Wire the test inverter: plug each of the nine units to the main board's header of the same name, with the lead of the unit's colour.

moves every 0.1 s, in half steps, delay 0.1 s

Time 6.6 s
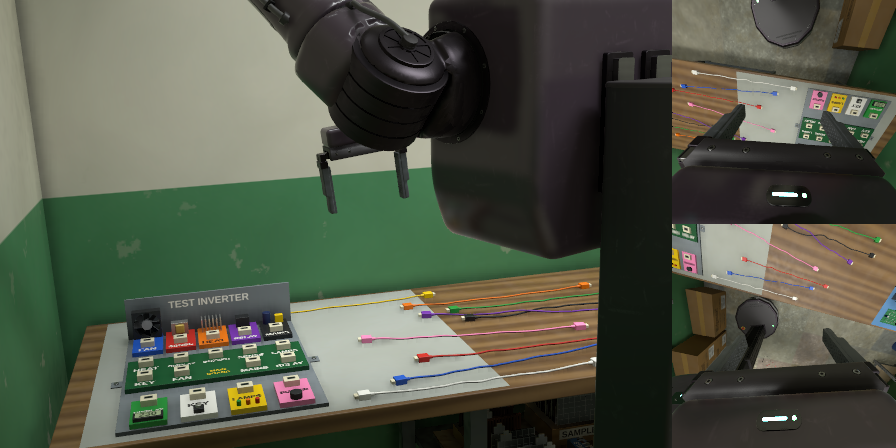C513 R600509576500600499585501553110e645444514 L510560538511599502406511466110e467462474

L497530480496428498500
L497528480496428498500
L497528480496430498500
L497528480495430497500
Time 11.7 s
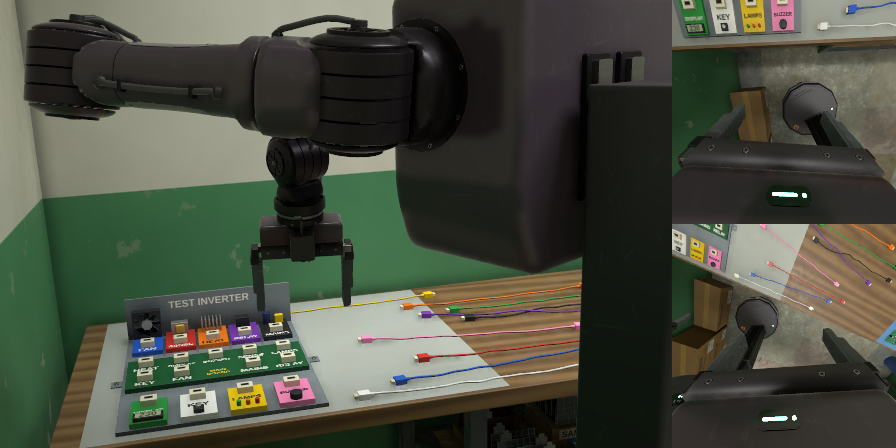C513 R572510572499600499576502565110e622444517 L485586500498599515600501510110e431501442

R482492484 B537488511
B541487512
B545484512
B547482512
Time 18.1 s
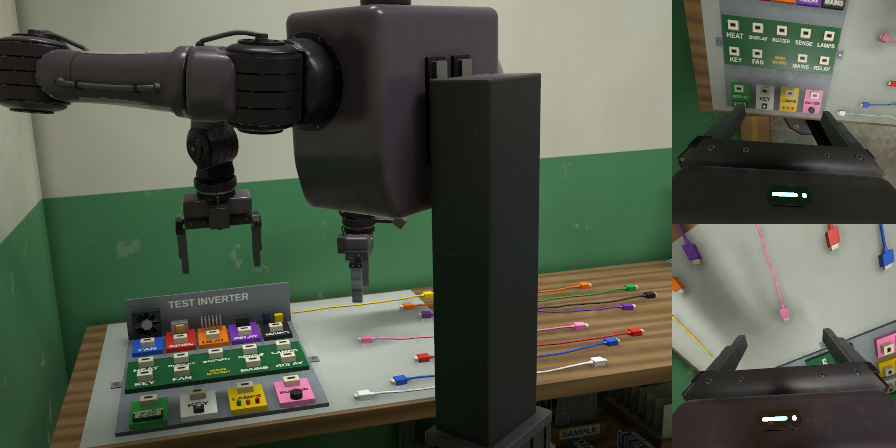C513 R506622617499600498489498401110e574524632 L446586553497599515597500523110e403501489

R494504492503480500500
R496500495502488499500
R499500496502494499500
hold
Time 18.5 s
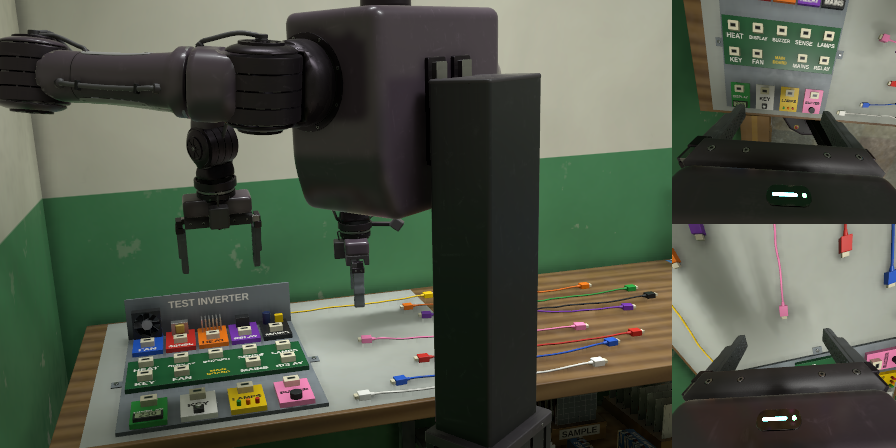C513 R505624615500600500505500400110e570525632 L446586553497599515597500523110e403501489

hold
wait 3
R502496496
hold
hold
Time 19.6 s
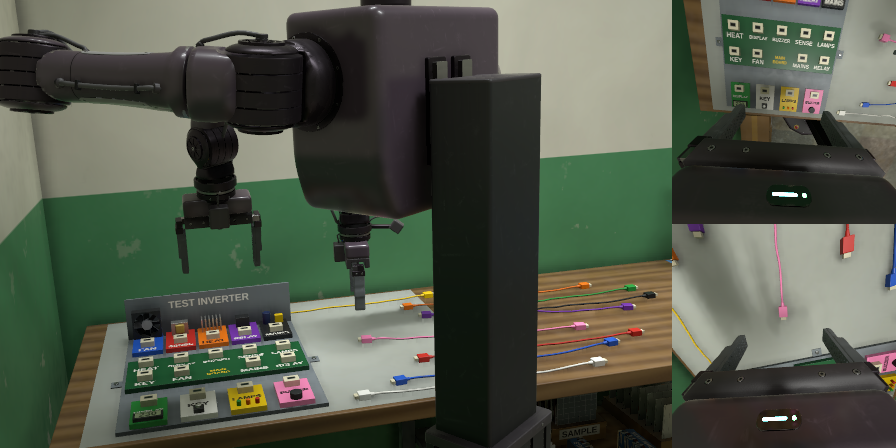C513 R505626615500600500506500400110e570526632 L446586553497599514597500523110e403501489

R502566499501500502460
R500568497500500500460 L502500499500500500460
R500562497500500500460 L502498499500500500460
R500548497501500502460 L500498497500500500465
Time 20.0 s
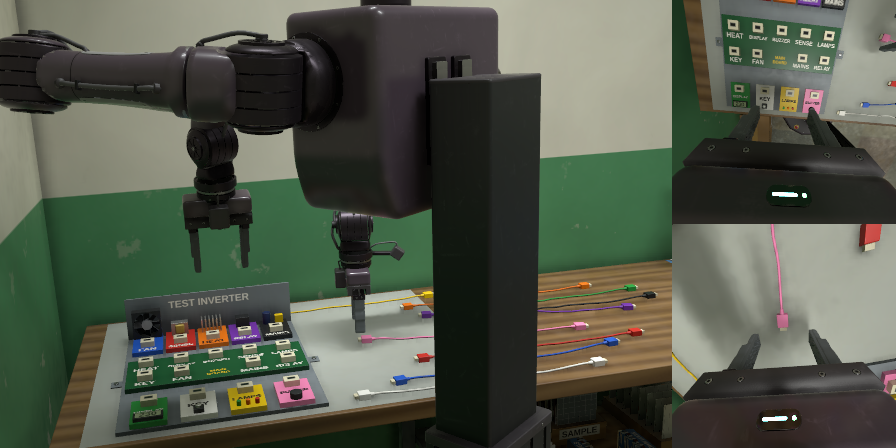C513 R505641615500600500506500400067e567531631 L446586553497599514597500523061e403501489

R500534497
R500522497
R503512498
hold
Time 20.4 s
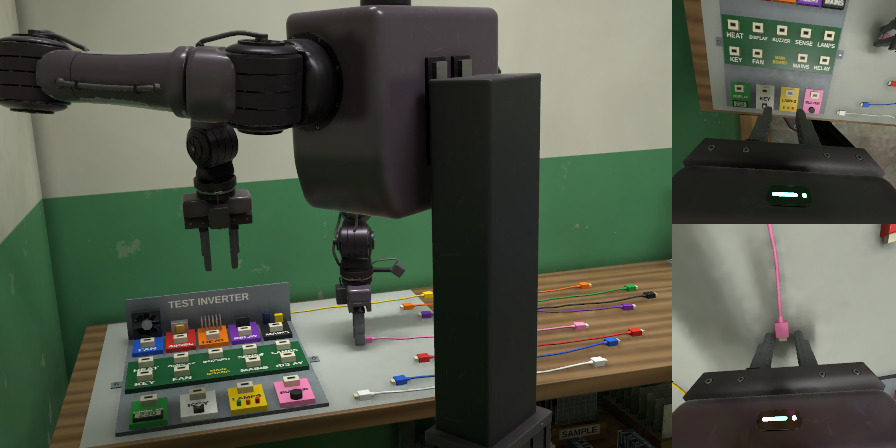C513 R505648615500600500506500400030e565535630 L446586553497599514597500523033e403501489

hold
R499498498
R499498498500500500470
hold
R500498497
hold
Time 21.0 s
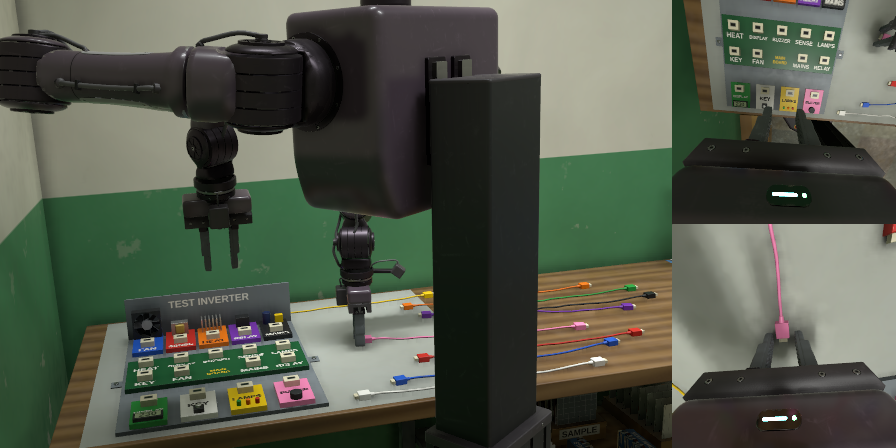C513 R505648615500600500506500400030e565536630 L446586553497599514597500523033e403501489

hold
hold
R500496497
R500478497
R500456497497504502500 L503500498
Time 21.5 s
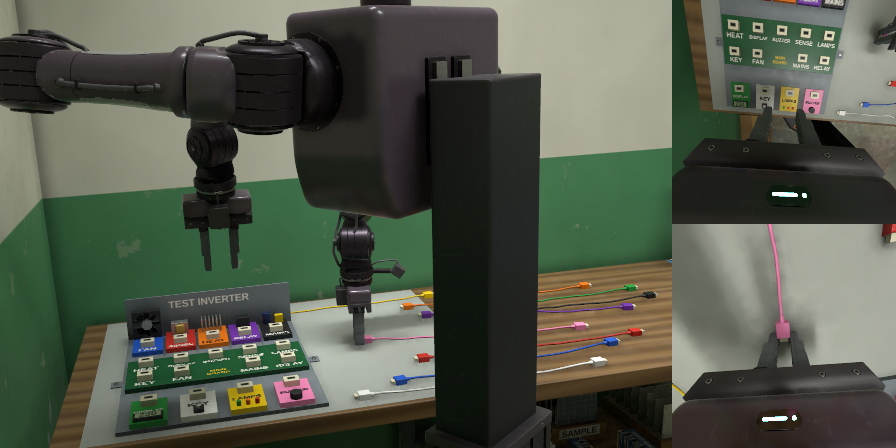C513 R505648615500600500506500400017e565536630 L446586553497599514597500523033e403501489

R498450491489522506500 L508500501504506499500
R494452487481542508500 L515502509509512495500
R492458483476552509500 L520504515511516491500
R491462482475556510500 L524506517513520490500
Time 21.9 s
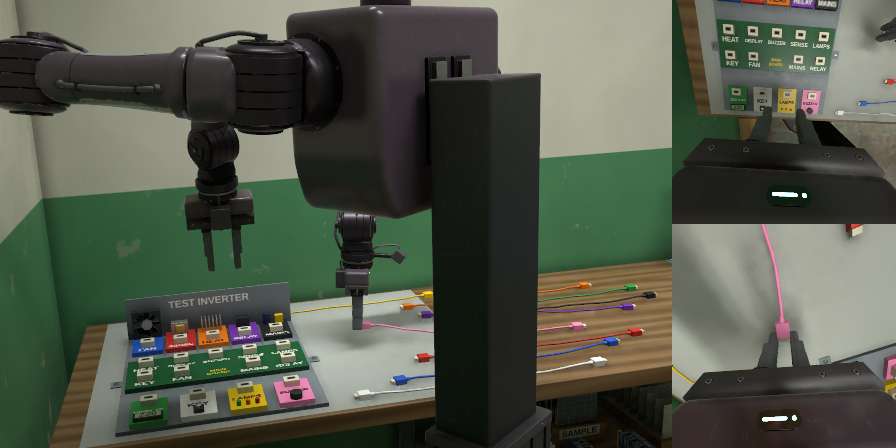C513 R504638613495600493489492401017e571531631 L448587555499598517598498518033e403502488

R488464481472558509500 L529506520515524490500
R488462484468558508500 L533506525518528491500
R489462483467558506500 L535508526520528490500
R491462482466556502500 L535508526521528488500
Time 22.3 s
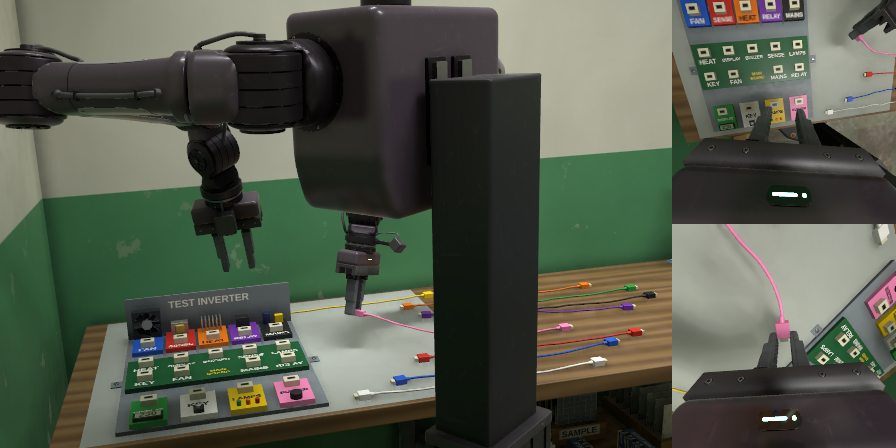C513 R501630610482595476450470419017e579527629 L454588560510596527599489499033e403506484

R490462480463554501500 L534506524523528490500e500518480
R487462480462554500500 L533506525522526493500
R487466480459552497500 L534506524522526493500
R486468476457550493500 L534506524524526491500
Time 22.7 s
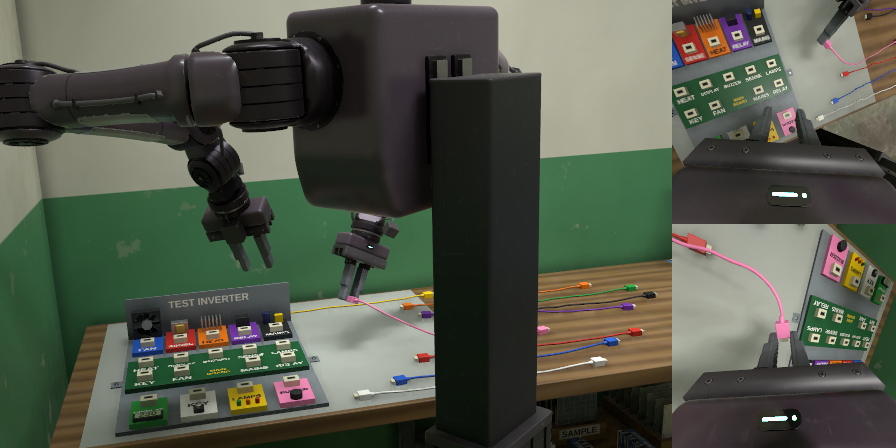C513 R499622606467586461423452459017e586523627 L462590566524589539596484476033e402510481

R483470472454548490500 L533506525527526492500
R481474469454546490500 L534506524528524493500
R480476468453544489500 L533504522528524496500
R481476466450542486500 L533504522528522496500
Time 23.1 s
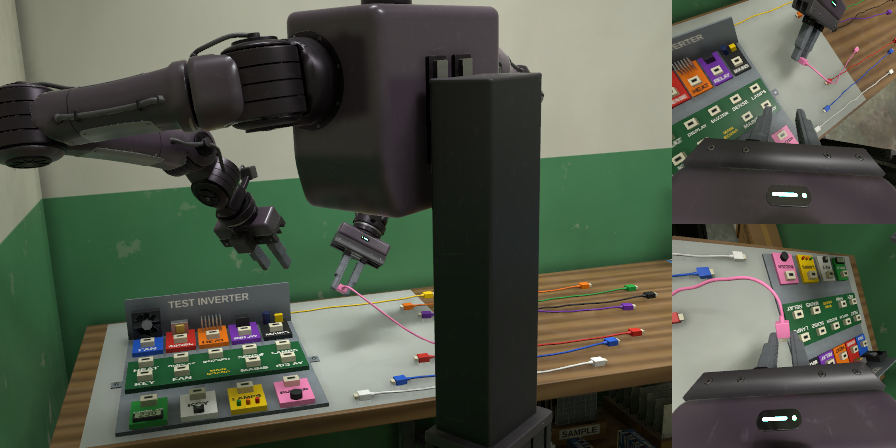C513 R495615601455573448413452507017e589523625 L470592572538579549588486455033e403517478

R480476468449538484500 L534504524528520496500
R480476468448536482500 L531506524526520497500e503524508
R481478469449532484500e494508502 L527508522523516497500e504520515
R483478472453528486500e496508501 L528510519518512496500
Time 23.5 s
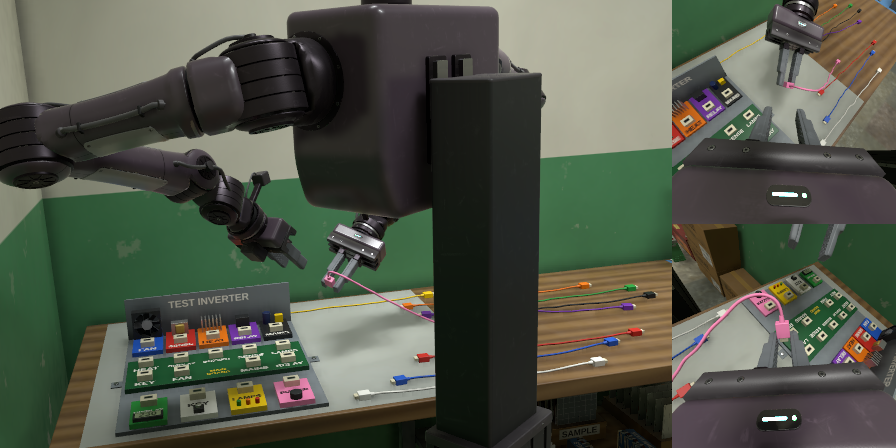C513 R490610594446556438417474549017e589525625 L477593578548567557579495439033e404523479

R487482480464522487500 L525512519512508499500
R492488483474514490500 L521516517507504499500
R497492490486508496500 L519516518
R499498496 L518518516
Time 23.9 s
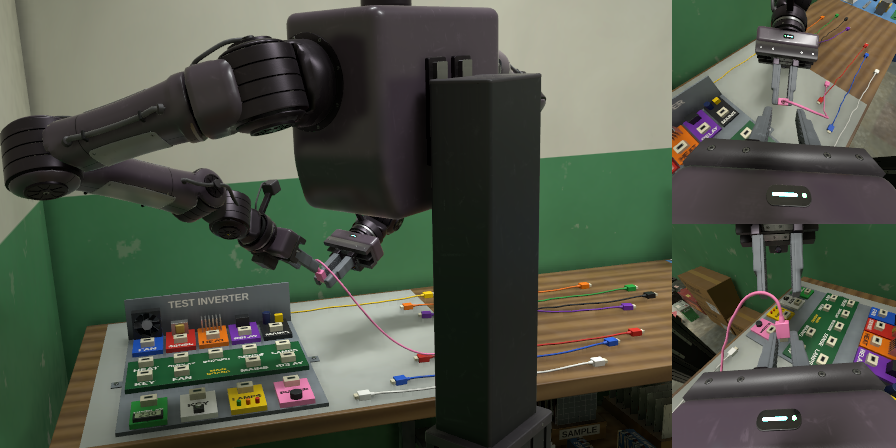C513 R487607590439543433425498566017e589526624 L482596583553560559574500433033e405527483

L517516515
L513512510
L507506505
hold
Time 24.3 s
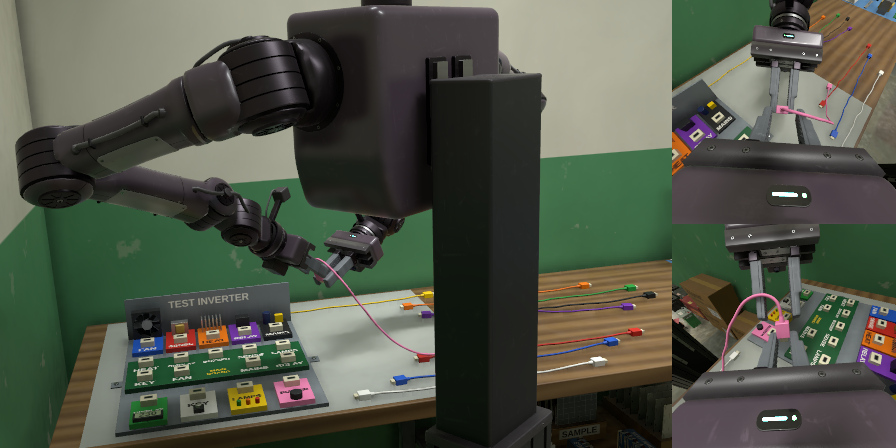C513 R487606590439542433426500568017e589526624 L486600587554560559574500433033e407531488

hold
hold
L504504502501502504500
L507508509502504506466
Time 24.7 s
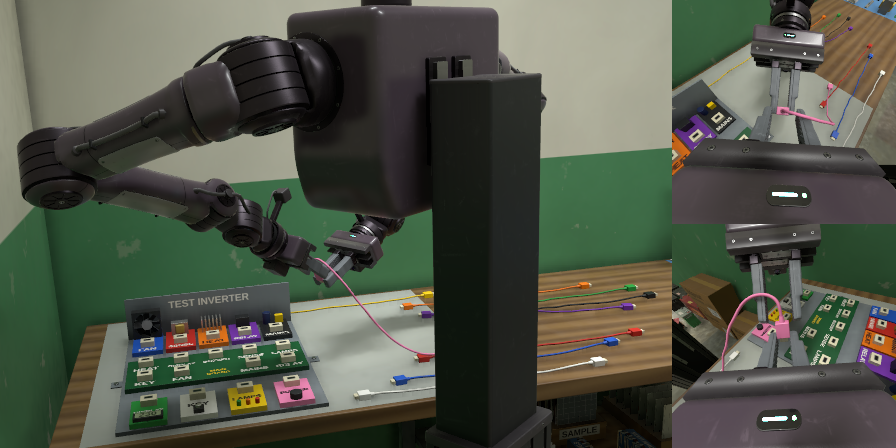C513 R487606589439542433426500567017e589526624 L486601588553560560574500433033e407531489

L505506506
L500502500
hold
hold
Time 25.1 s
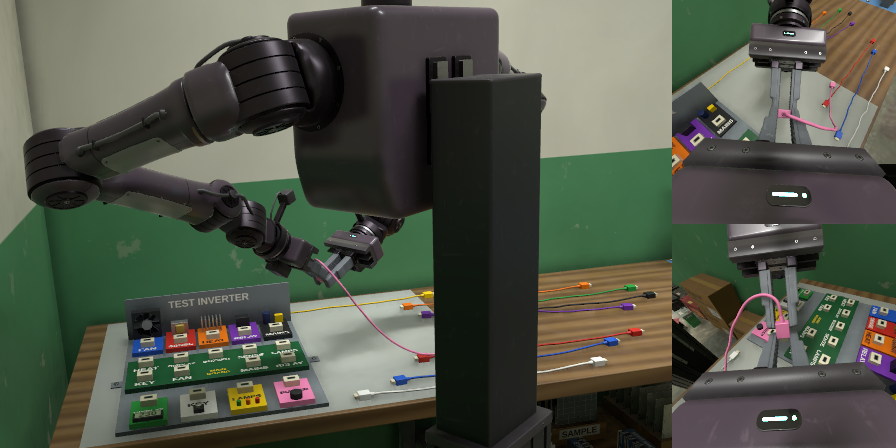C513 R487607590439542433426500567017e589526624 L487602589553561559573502432017e408532491

hold
R500498497500500500513
hold
hold
hold
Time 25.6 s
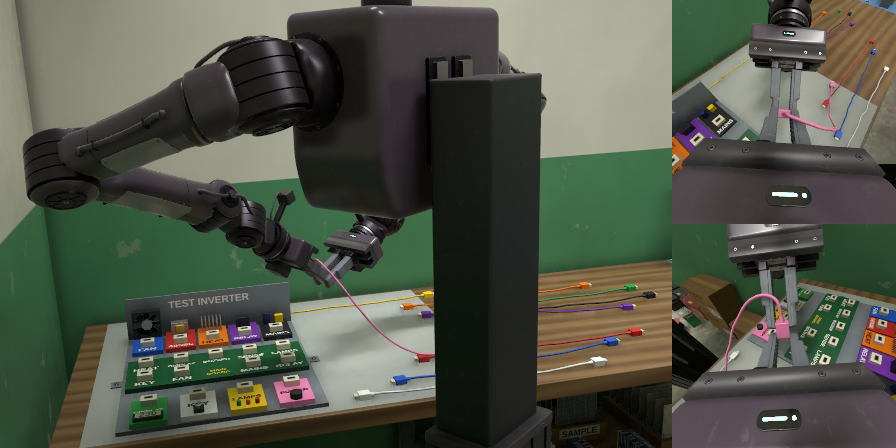C513 R487606590439542433426500567017e589526624 L487602589553561559573502432017e408532491

hold
hold
R503498498 L499496496
R514490512 L486488488498498501500
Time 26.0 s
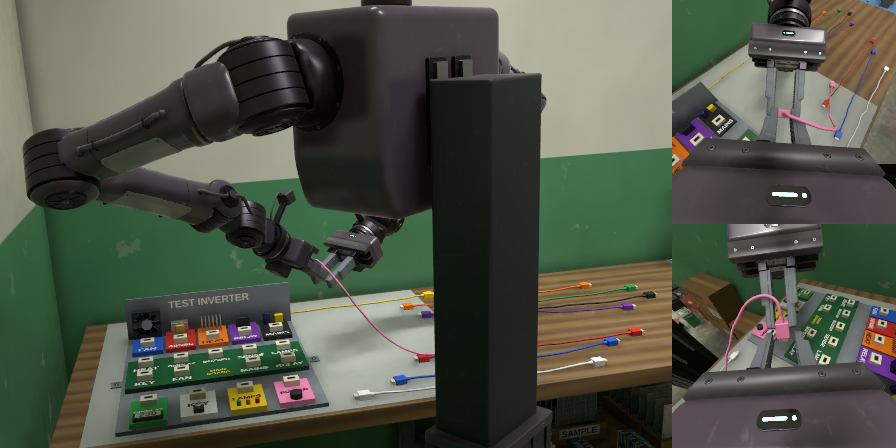C513 R487606589439542433426500567030e589526624 L487602589553561559573502432017e408532491

R530486525503502495500 L468480482494494502500
R544494527510508477500 L446480489486482501500e488466484
R553508522515514458530 L429486500477470503500
R558518518520520448500 L418488509474464505500
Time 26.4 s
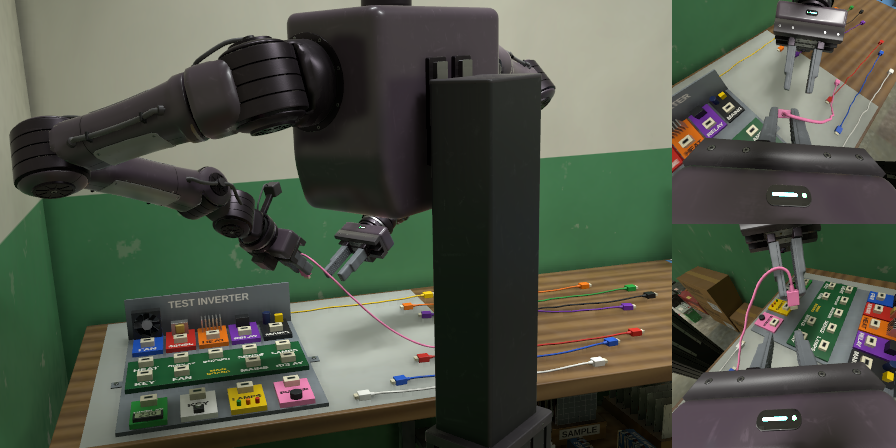C513 R495605595442553438429506571030e593520623 L478598587546566559580498440017e406527488

R560522514522522444500 L415492511474460505500
R561522516525526445500 L413502510474458505500
R561522516526528446500 L415512508477456506500
R561522516530532448500 L419524510481456508500e503492526
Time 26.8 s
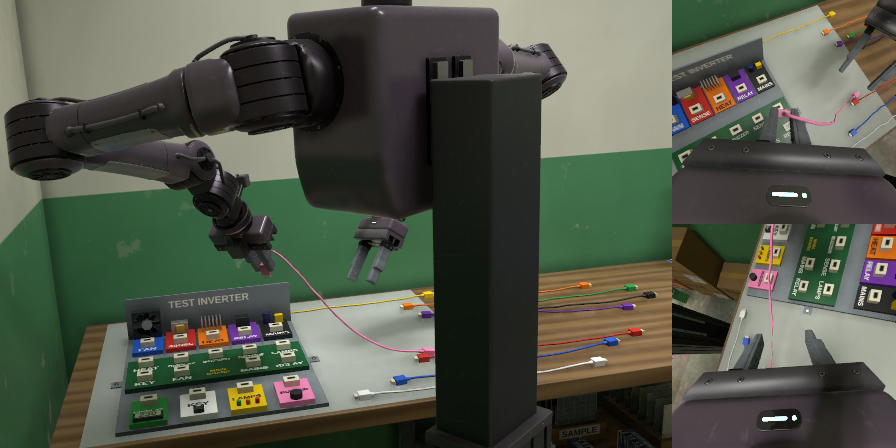C513 R508610599461583459450518585060e598512621 L459598590525580555595492468017e404522489

R561520516533532451500 L422536511483456508500e505500529
R558516515532532457500 L422542508486454508500e509510531
R554514513531530462500 L425546505489454509500e509516528
R543510509525522470500 L441550503493464508500e511522524
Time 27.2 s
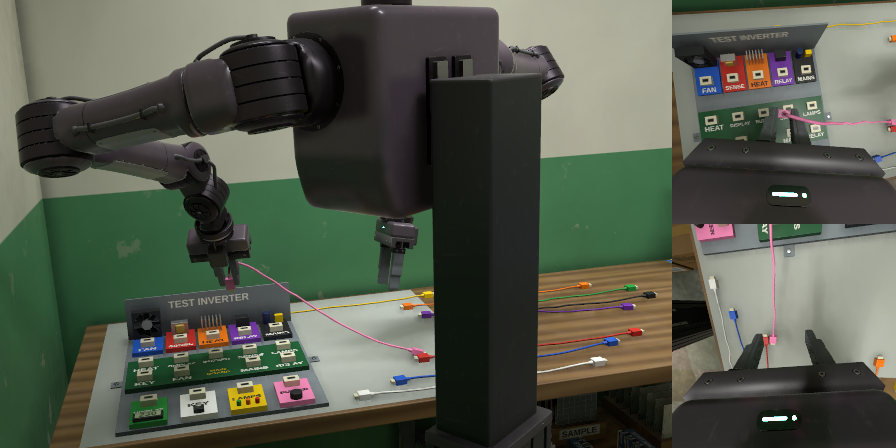C513 R522615603487598488478509597060e597513622 L441607593502587550600496504017e406522494

R528506506517516479500 L458556502497474505500e512524521
R514502502510508490500 L476558501498484504500
R506500498505502496500 L490558497500494503500
R502500496 L498558497
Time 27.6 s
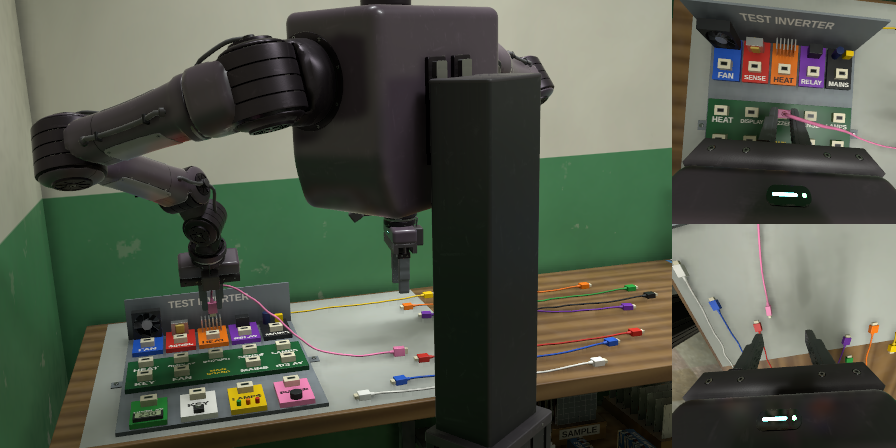C513 R527616605499600500488500599060e593518624 L432620594490588546598500521017e408527499

L500556497
L500550497500500500500
L500540497
L500522497
